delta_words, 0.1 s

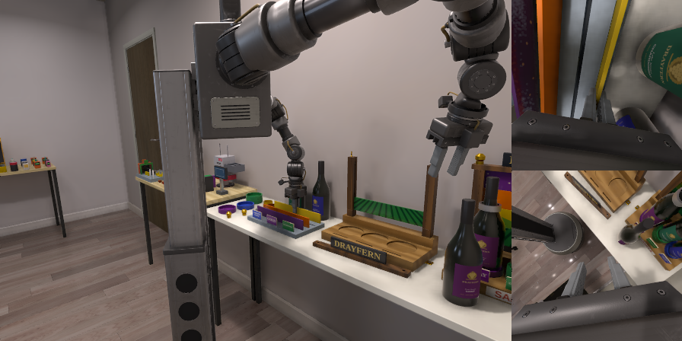R 421 151 693, -7 94 33, 98 0 20, 40. L 180 496 1471, 0 100 0, 78 1 63, 5. Base. Camera 542, -1 19 98, 100 4 0

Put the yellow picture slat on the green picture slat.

R right 0 L up 7 tipaway 0 close 2 B500500500
